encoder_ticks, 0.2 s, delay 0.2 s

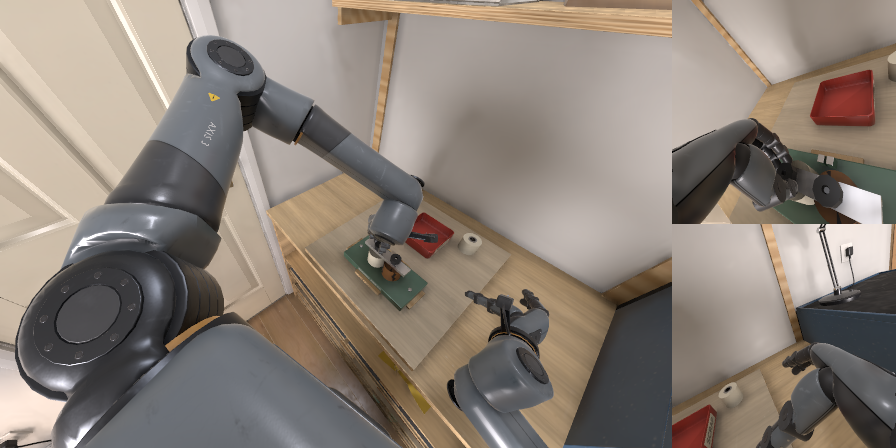R joints 3 44 -50 131 -32 -81 145, 496 -142 166, 71 39 -59, 48 -88 0, 96, tips 17 -13 122, 29 106 123, 6 107 125, -13 40 67. L joints 103 57 -114 111 -119 67 -65, 518 149 128, -1 0 -100, -87 -50 1, 20, tips 16 -27 123, 25 -64 125, 6 -65 124, -13 -40 60. Torso joints 676. Base. Camera 117 42 640, 57 37 -73, 55 -84 0
2081,2548,1475,3541,1685,1130,3698,96,17,-13,122,29,106,123,6,107,125,-13,40,67,3217,2697,754,3310,698,2806,1306,20,16,-27,123,25,-64,125,6,-65,124,-13,-40,60,676,0,0,2048

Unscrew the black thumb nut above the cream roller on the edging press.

2081,2548,1475,3543,1685,1128,3697,96,17,-13,122,29,106,124,6,107,125,-13,40,67,3148,2542,822,3059,968,3094,1680,5,20,-56,113,24,-49,120,6,-51,118,-13,-41,57,675,0,0,2048
